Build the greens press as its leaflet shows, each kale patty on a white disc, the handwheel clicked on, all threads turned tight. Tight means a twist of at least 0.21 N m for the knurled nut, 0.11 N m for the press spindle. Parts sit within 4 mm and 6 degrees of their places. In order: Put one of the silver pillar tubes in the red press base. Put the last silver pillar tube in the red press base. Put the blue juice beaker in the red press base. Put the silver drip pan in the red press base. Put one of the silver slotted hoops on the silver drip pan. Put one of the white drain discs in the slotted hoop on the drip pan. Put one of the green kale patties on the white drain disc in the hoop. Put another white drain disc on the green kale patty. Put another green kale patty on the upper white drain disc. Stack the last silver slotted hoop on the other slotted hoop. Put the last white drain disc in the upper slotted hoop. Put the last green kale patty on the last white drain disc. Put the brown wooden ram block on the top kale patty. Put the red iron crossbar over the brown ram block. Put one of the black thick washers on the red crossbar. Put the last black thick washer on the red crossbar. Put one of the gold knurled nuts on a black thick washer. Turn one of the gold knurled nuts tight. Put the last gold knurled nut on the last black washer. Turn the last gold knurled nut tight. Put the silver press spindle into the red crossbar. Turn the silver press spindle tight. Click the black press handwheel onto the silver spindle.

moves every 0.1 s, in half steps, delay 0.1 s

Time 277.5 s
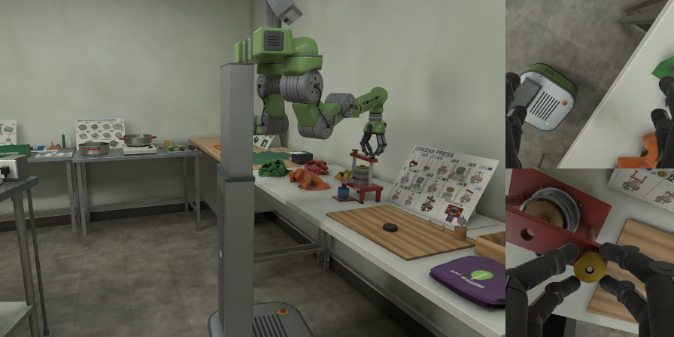C512 R643568671500600500574500433018t519483646i518517647m482518646r482482646e589512616 L485577768500600500567500574126t518574647i518426647m482426647r482574647e511541700

R498498498502416500500
R498498496500458500500
hold
hold
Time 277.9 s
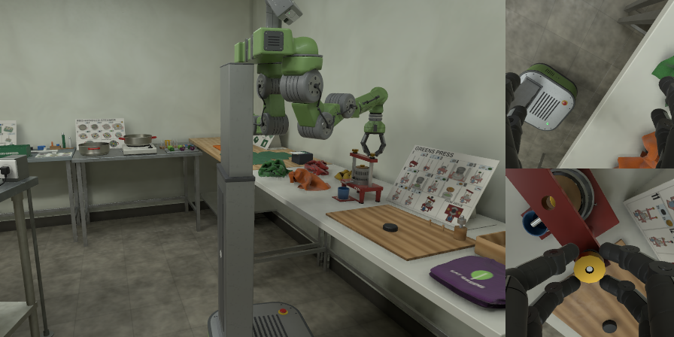C512 R643568671500600500597500475018t519483646i518517647m482518646r482482646e589512616 L485577768500600500567500574126t518574647i518426647m482426647r482574647e511541700

hold
R500500498500504500500t500504500i500495500m500496500r500504500e502508502
R500500498500508500500e502514502 Le500500502
R498498496500510500500i500495500m500496500
R498498496500518500500t500503500i500497500m500495500r500504500
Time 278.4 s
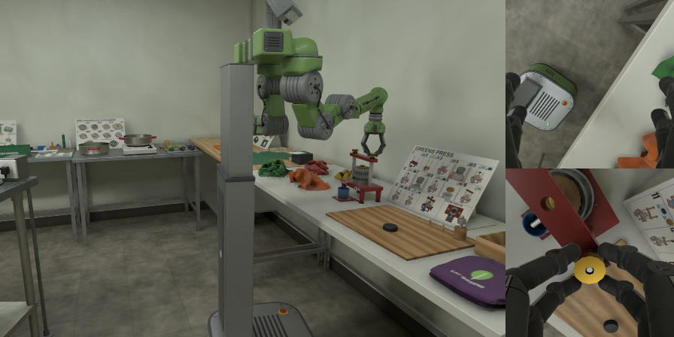C512 R643568671500600500596500472013t519486646i518514647m482515646r482484646e589513616 L485577768500600500567500574126t518574647i518426647m482426647r482574647e511541700

R498498498500552500500t500501500i500497499m500497499r500503499
R498498498500588500500t500505498i500492497m500492497r500508497
R498498498500610500500t500508497i500488495m500488495r500511495
R500498498502614498500t500508497i500487495m500488495r500512495
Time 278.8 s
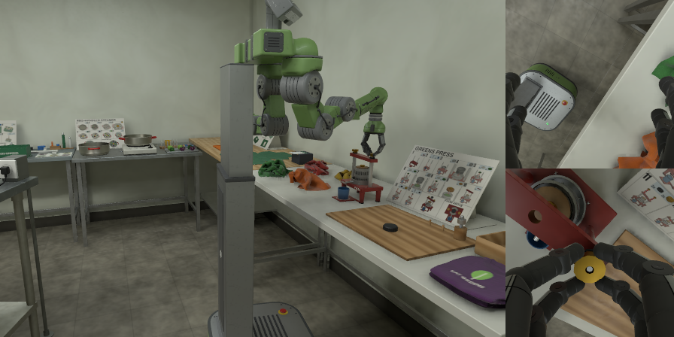C512 R643568671500600500581500441007t519488646i518511646m482512646r482487646e589516617 L485577768500600500567500574126t518574647i518426647m482426647r482574647e511541700

R500498498500616498500t500507497i500486494m500488495r500513495
R498498498500616500500t500507497i500486494m500487494r500515494
R498496498500616500500t499507497m500487494
R498496498500614500500
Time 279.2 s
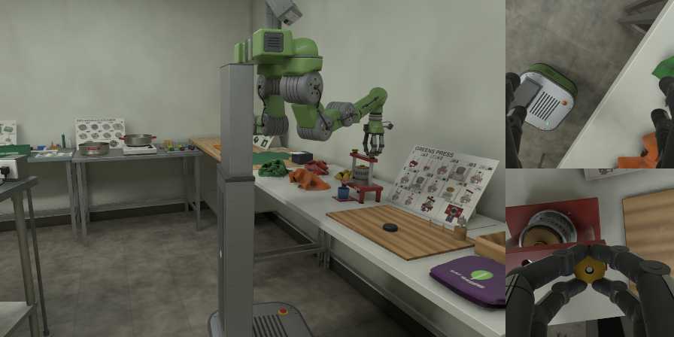C512 R643568671500600500512500401000t519492644i518507645m482509645r482490645e590521617 L484577768500600500567500574126t518574647i518426647m482426647r482574647e511541700

R498496498500614498500t499507497m500487494
R498496498500616498500
R498498498500616500500
R500498498502616500500
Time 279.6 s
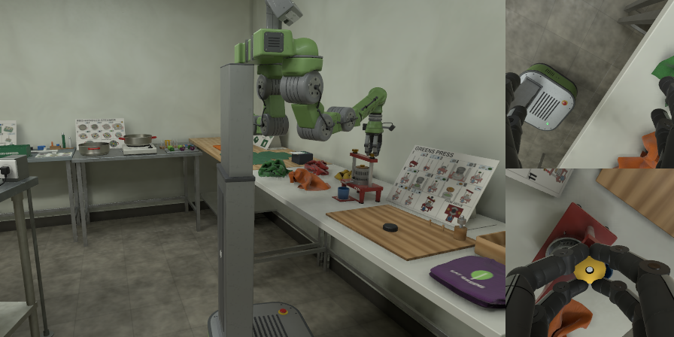C512 R643568671500600499436500423000t519492645i518507645m482509645r482491645e590526618 L485577768500600500567500574126t518574647i518426647m482426647r482574647e511541700

R500496498500614500500e502504502
R500496498500614500500t499506498i500489495m500489496r500511496
R500498498500614500500e503500506
R500496498500616498500r500510496e500500504
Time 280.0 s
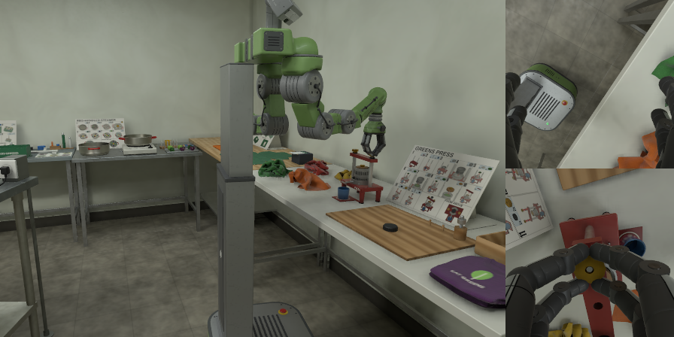C512 R643568671500600500400500494000t519493645i518508645m482509645r482491645e591528619 L484577768500600500567500574126t518574647i518426647m482426647r482574647e511540700

R500498498500614500500t499505498i500491496m500491496r500509496e500496502
R500498498500614500500t499503499i500494498m500493498r500506498e500498502
R500498498500616500500t499502499i500496498m500495498r500504498e500498504
R500498498500616500500t499501500i500497499m500497499r500503499e500498502
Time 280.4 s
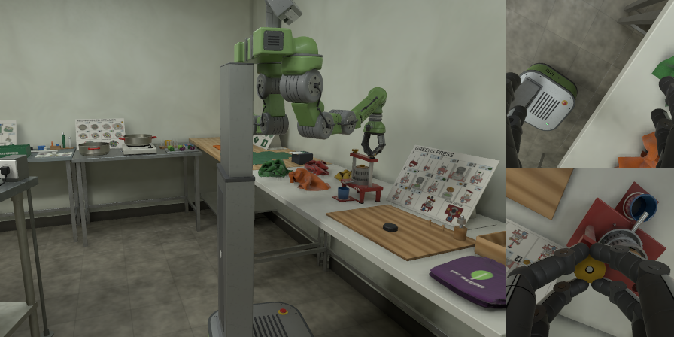C512 R643568671500600500428500569000t519492645i518508646m482509645r482491645e591528619 L484577768500600500567500574126t518574647i518426647m482426647r482574647e511540700

R500498498500614500500t499500500i500498499r500503499e500498500
R500498498500614500500i500499499m500498499r500503499e500500500
R500500496500614500500t499500500m500499500r500502500e500500500
R500500496500616500500i500500499e500500500
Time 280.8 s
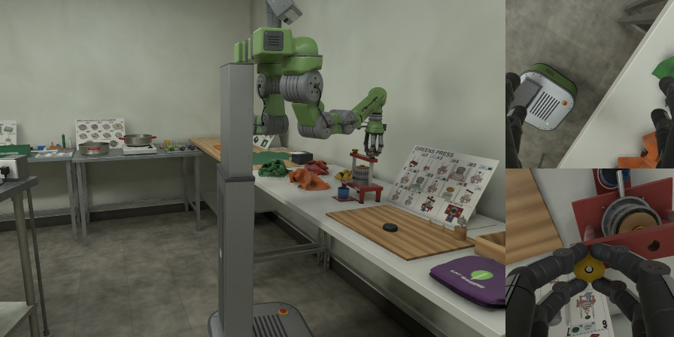C512 R643568671500600500501500600001t519491646i518508646m482509646r482489646e591528619 L485577768500600500567500574126t518574647i518426647m482426647r482574647e511540700

R500498496500616500500r500502500e500500500
R500500498500616500500m500499500e500502500
R500500498500616498500t500499500i500499500r500501499
R498498496500614498500
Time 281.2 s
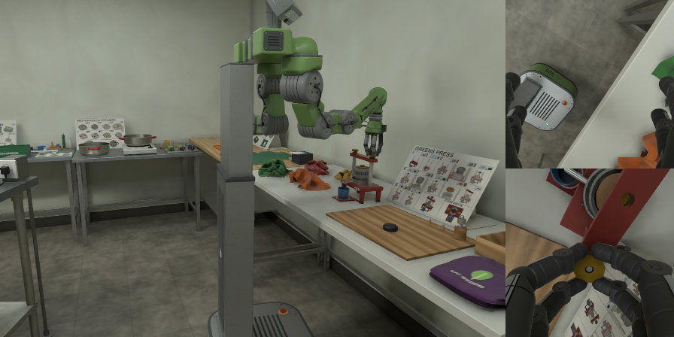C512 R643568671500600500574500568002t519491646i518509645m482510646r482489647e591528619 L484577768500600500567500574126t518574647i518426647m482426647r482574647e511540700

R498500496502616500500i500500501
R498500498502608500500
R498498498500570500500t499501500i500498499m500498499r500503499
Rt499502500m500498499r500504499
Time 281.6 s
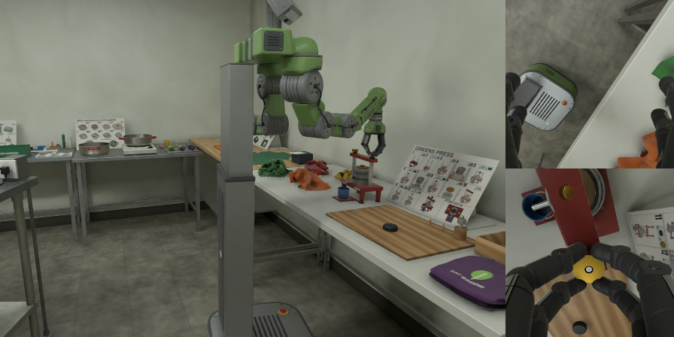C512 R643568671500600500600500494003t519490646i518509646m482509646r482489646e592532619 L485577768500600500567500574126t518574647i518426647m482426647r482574647e511540700

hold
Rr500503499
Rt500501499r500502499
R500500498502496500500t500498500i500501500m500501500r500500499
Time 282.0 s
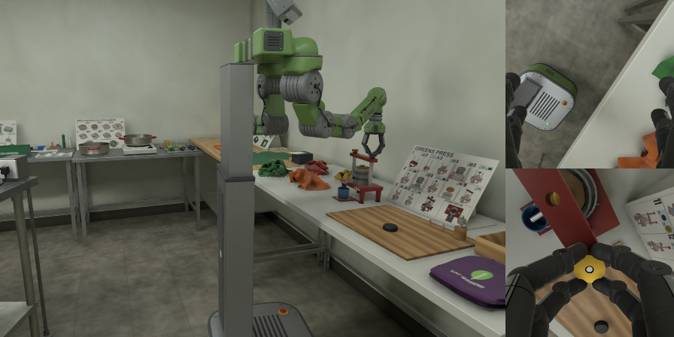C512 R643568671500600500598500482003t519491646i518509646m482510646r482489646e592532620 L485577768500600500567500574126t518574647i518426647m482426647r482574647e511540700

R500500498502492500500t500494500i500505500m500505500r500496500
R498498498500490500500t500492501i500508501m500508501r500494501
R498498498500484500500i500508501m500508501r500493501
R498498498500450500500i500507501m500507501r500494501
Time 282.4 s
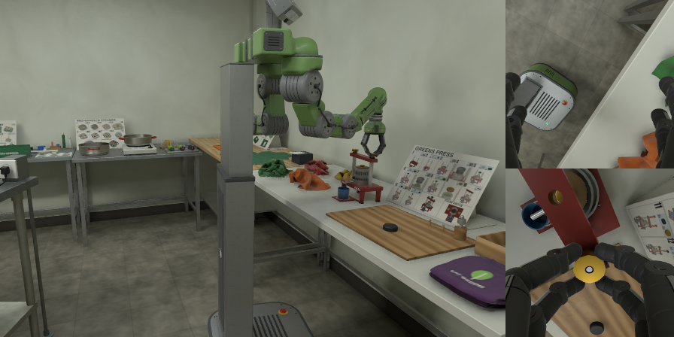C512 R643568671500600500599500488014t519484647i518514646m482514646r482486646e592533620 L485577768500600500567500574126t518574647i518426647m482426647r482574647e511540700

R500498496500410500500i500503500m500503500r500496500
R498498496500390500500i500501500m500501500r500499500
R498498496500386500500r500501500
R498498496500386500500m500499500
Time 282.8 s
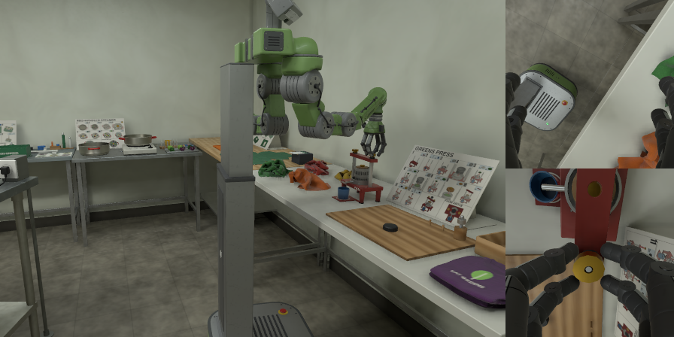C512 R643568671500600500588500548020t519482647i518518647m482519647r482481647e592530619 L485577768500600500567500574126t518574647i518426647m482426647r482574647e511540700

R498500498500386500500
R498500498500386500500
R498498498500384500500
R498498496500384500500
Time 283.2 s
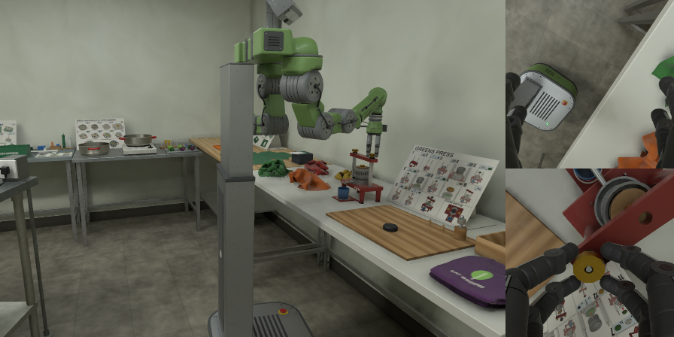C512 R643568671500600500525500597020t519482647i518518647m482518647r482482647e591527618 L485577768500600500567500574126t518574647i518426647m482426647r482574647e511540700

R498498496500386500500
R498498496500386500500
R498498498500386500500
R498500498500386500500
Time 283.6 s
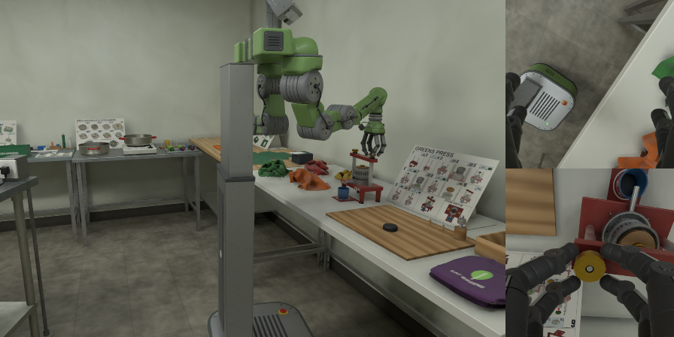C512 R643568671500600500447500585020t519482647i518518647m482518647r482482647e590523618 L485577768500600500567500574126t518574647i518426647m482426647r482574647e511540700

R500498498500384500500
R500498496500384500500
R498498496500384500500e500490500
R498498496500386500500e500498502
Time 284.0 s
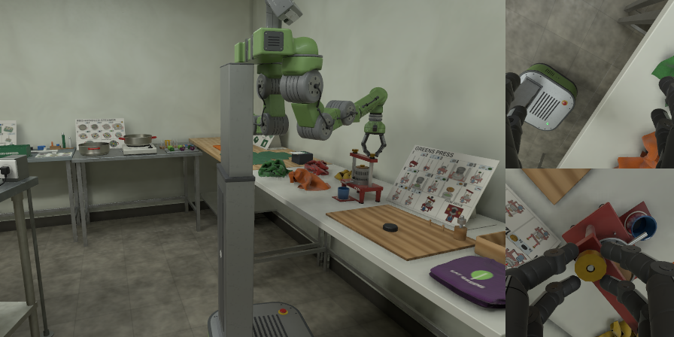C512 R643568671500600500402500519020t519482647i518518647m482518647r482482647e590519617 L485577768500600500567500574126t518574647i518426647m482426647r482574647e511540700

R498498498500386500500e500500502
R498498498500386500500e500502502
R498500498500384500500e500500502
R498498496500384500500e500500500
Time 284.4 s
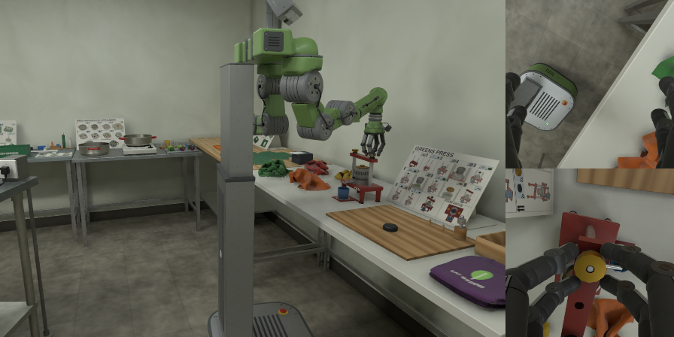C512 R643568671500600500419500442020t519482647i518518647m482518647r482482647e589519617 L485577768500600500567500574126t518574647i518426647m482426647r482574647e511541700

R500496496500384500500e500500500
R498498496500386500500e500502500
R498498498502386500500e500500500
R498498498502384500500e500500500
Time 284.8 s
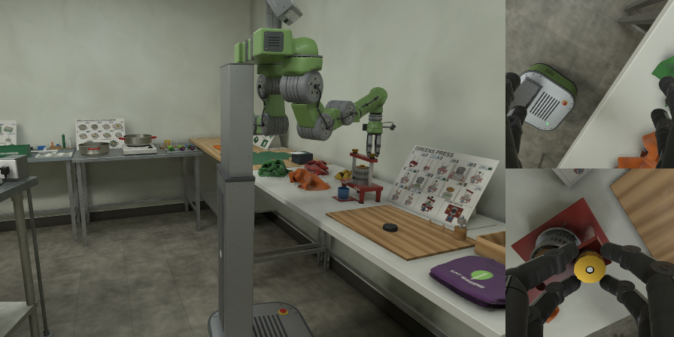C512 R643568671500600500488500401020t519482647i518518647m482518647r482482647e589519617 L485577768500600500567500574126t518574647i518426647m482426647r482574647e511541700

R500500496500384500500e502498502
R500498496500384500500e502500502
R498498498500386500500
R498498498500386500500e500496502
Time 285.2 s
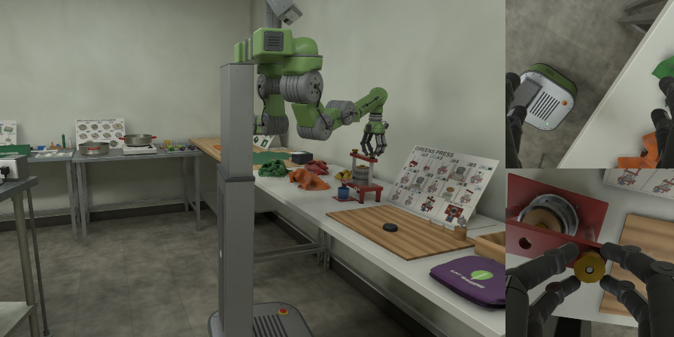C512 R643568671500600500564500423020t519482647i518518647m482518647r482482647e589519617 L485577768500600500567500574126t518574647i518426647m482426647r482574647e511540700

R498498498500394500500
R498498496500430500500
hold
R498500496500494500500
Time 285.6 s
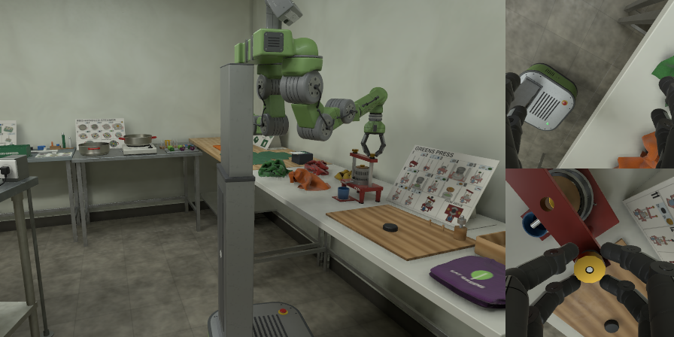C512 R643568671500600500597500474020t519482647i518518647m482518647r482482647e589517617 L485577768500600500567500574126t518574647i518426647m482426647r482574647e511541700

hold
hold
R500498498500506500500t500504500i500497500m500497500r500503500
R500498498500510500500t500506500i500495500m500494500r500506500
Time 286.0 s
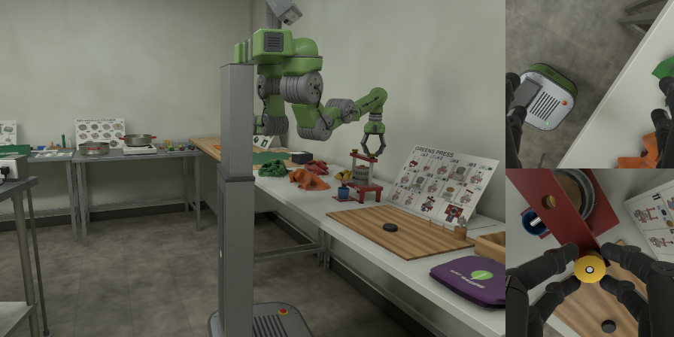C512 R643568671500600500597500475020t519482647i518518647m482518647r482482647e589517617 L485577768500600500567500574126t518574647i518426647m482426647r482574647e511541700

R500498498500510500500i500495500
R498498496502516500500t500504500i500495500m500495500r500505500
R498498496502550500500t500503498i500496498m500496498r500505498
R500498496500590500500t500501500i500497500m500498500r500503499
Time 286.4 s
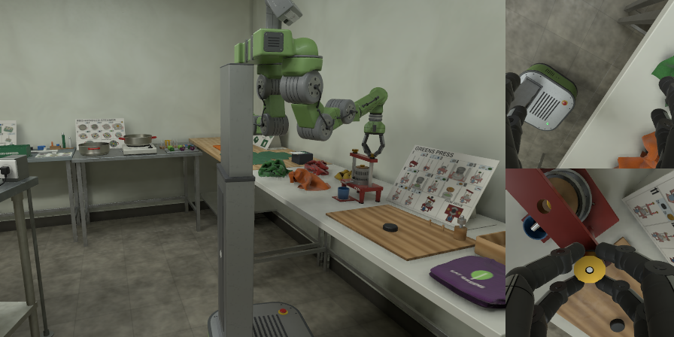C512 R643568671500600500593500464009t519488647i518513647m482513647r482487647e589518617 L485577768500600500567500574126t518574647i518426647m482426647r482574647e511541700

R500498498500612500500r500503499
R498498498500614498500t499501499i500499500m500498499
R498500498500614500500t499506497i500494497m500491496r500508497
R498500498500614500500t500509496i500490495m500486494r500512495
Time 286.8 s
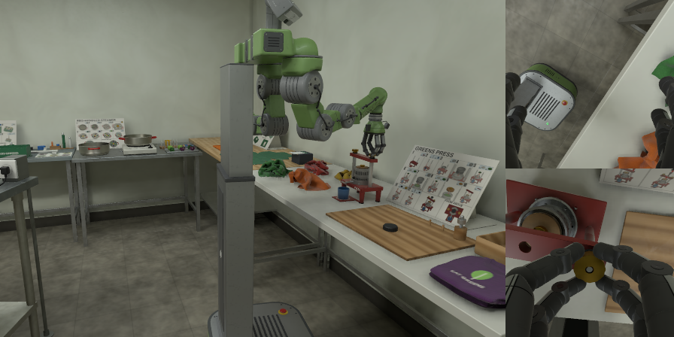C512 R643568671501600500542500409007t519488647i518511646m482513647r482489647e590522617 L485577768500600500567500574126t518574647i518426647m482426647r482574647e511541700

R500498498500616500500r500510496
R498498498500616498500t500510496i500488495m500484493r500514494
R500496498500616498500
R500496498500614500500t499505498i500492497m500490496r500509496
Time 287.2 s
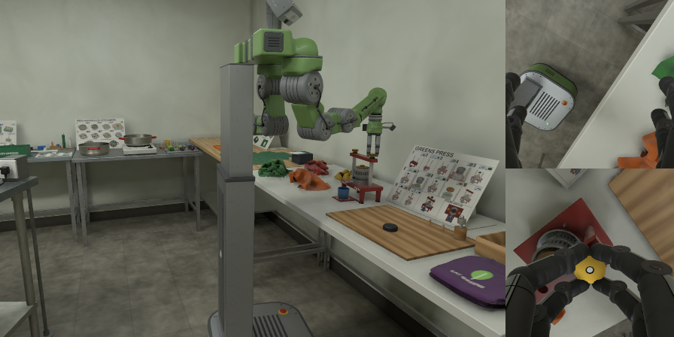C512 R643569671501600500461500408000t519493645i518508645m482509646r482492645e590526618 L485577768500600500567500574126t518574647i518426647m482426647r482574647e511541700

R500496498502614500500t499502499i500495498m500493497r500506497e502504504
R500496498500614498500t499501500i500497499m500495499r500504499
R498496498500614500500t499500500i500498499m500496498r500502499e500498502
R498498498500614500500t499500500i500499500m500497499r500501500e500496504
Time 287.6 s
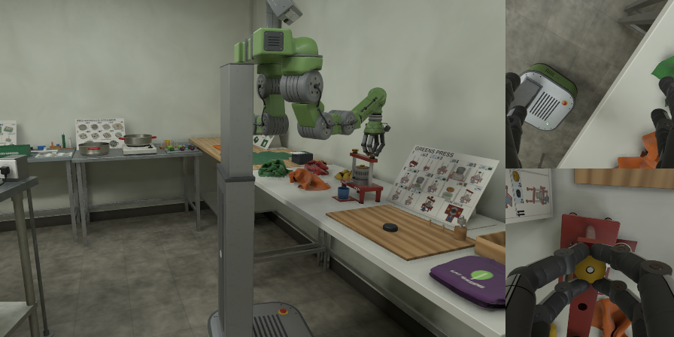C512 R643569671501600499406500465001t519492645i518509645m482510646r482492646e591529619 L484577768500600500567500574126t518574647i518426647m482426647r482574647e511540700

R500498498500616500500t499500500m500498499e500496502
R498498498500616500500t499499500i500499500r500501499e500498504
R498498498500616500500i500499500e500500500
R500498498500616500500i500501500m500498500r500500499e500498502
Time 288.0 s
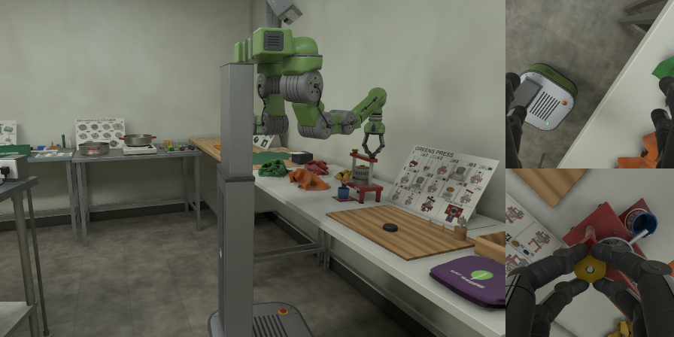C512 R643569671500600499410500544002t519491646i518509646m482510646r482491646e591528619 L485577768500600500567500574126t518574647i518426647m482426647r482574647e511540700

R500498498500616498500i500501500m500499500r500500501e500498502
R500498498500614498500r500501500e500500500
R500498498502614500500i500499500m500498499e500500500
R500498498502616500500e502498500
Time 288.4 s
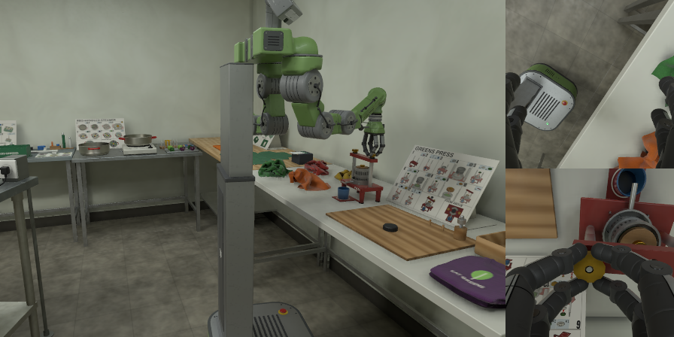C512 R643569671500600499470501596003t519490646i518509646m482510646r482491646e591528619 L484577768500600500567500574126t518574647i518426647m482426647r482574647e511540700

R500498496500616500500
R500498496500616500500e500502504
R500498498500616500500i500500499e500500502
R498498496500616500500i500501500e498498502
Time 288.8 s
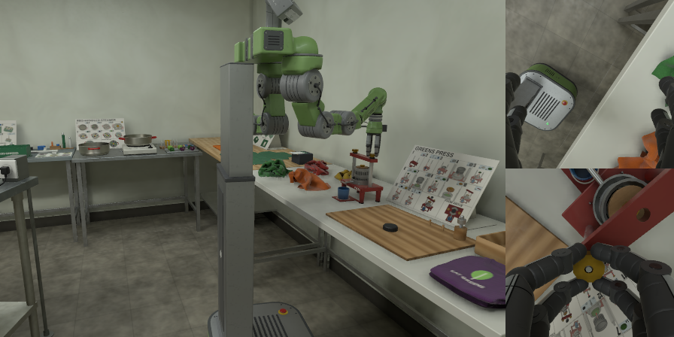C512 R643569671500600500550500587003t519490646i518509646m482510646r482491646e591529619 L485577768500600500567500574126t518574647i518426647m482426647r482574647e511540700

R498498496502614500500m500499500e500504502
R498498498502614498500t500502500i500498500m500497499r500503499
R498498498500616498500t500503499i500497499m500496498
R498498498500608500500
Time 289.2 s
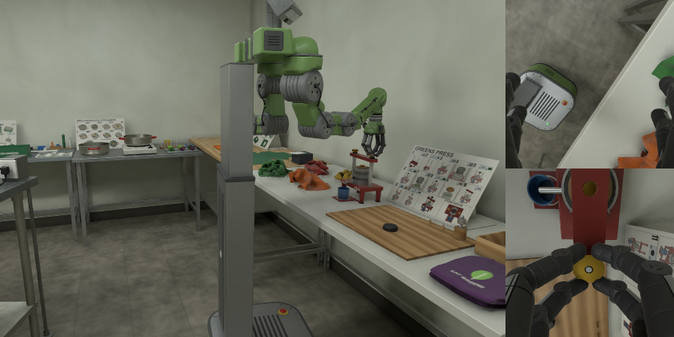C512 R643569671500600500597500523003t519490646i518509646m482510646r482491646e591530619 L485577768500600500567500574126t518574647i518426647m482426647r482574647e511540700

R498498498500570500500t499502499i500498499m500497499
Rt499501500i500499500m500498500r500502500
Rm500499500
Rt499500500i500499500r500501499
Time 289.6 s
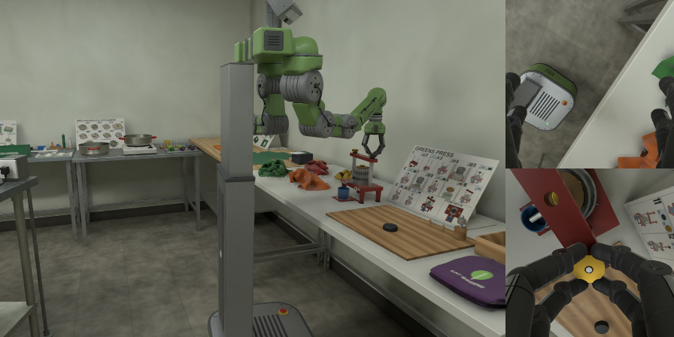C512 R643569671500600500598500481003t519490646i518509646m482510647r482491647e592532620 L485577768500600500567500574126t518574647i518426647m482426647r482574647e511540700

Ri500500499m500499499r500501499
R498498498502496500500t500498500i500502500m500501500r500498500
R498498498502492500500t500495500i500505500m500505500r500495500
R498498498500490500500t500493500i500508501m500507500r500492500
R498498498500482500500t499493500m500508500r500492500
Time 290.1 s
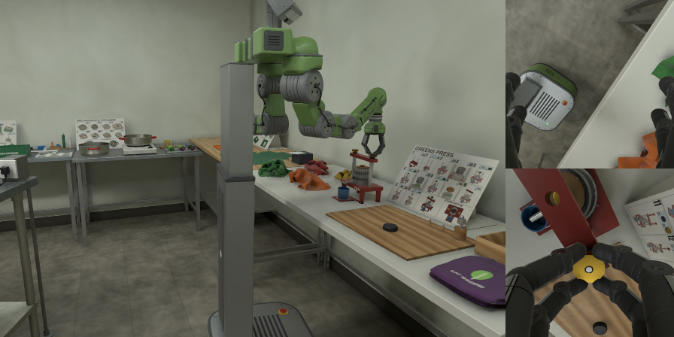C512 R643569671500600500599500484006t519489646i518511646m482511646r482489646e592533619 L485577768500600500567500574126t518574647i518426647m482426647r482574647e511540700

R498500498500448500500t499495500m500507500r500494500
R500500496500410500500t500498500m500503500r500497500
R500498496500390500500r500500501
R498498496500386500500m500499500r500501500
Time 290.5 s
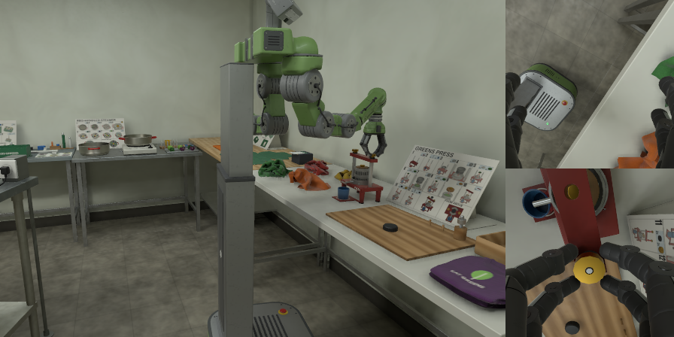C512 R643569671500600500598500519020t518482646i518518647m482519646r482482646e592531619 L485577768500600500567500574126t518574647i518426647m482426647r482574647e511540700

R498498496500386500500
R498498498500386500500
R498498498500386500500
R498498498500384500500
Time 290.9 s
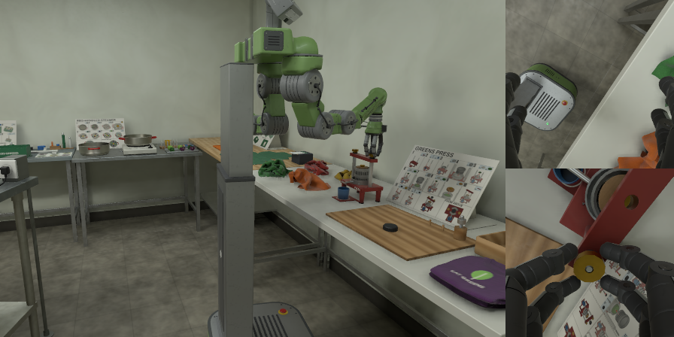C512 R643569671500600500554500584020t519482646i518518647m482518646r482482646e591528618 L485577768500600500567500574126t518574647i518426647m482426647r482574647e511540700

R500498496500384500500
R500498496500386500500
R498500496500386500500
R498500498500386500500
